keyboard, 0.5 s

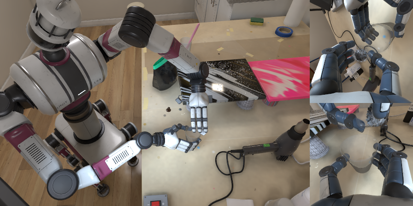R 121 795 472, 92 31 25, 26 0 -97, 58, tips 0 -40 145, 23 37 147, 0 36 147, -23 35 147. L 146 712 464, 2 69 -72, 23 70 68, 35, tips 0 26 145, 23 -23 146, 0 -26 147, -23 -24 146. Camera 861, -5 76 65, 100 6 0

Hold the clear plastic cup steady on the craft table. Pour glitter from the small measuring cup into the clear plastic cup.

R> x14 L> a5 r1 w2 k9 e4 l10 x15
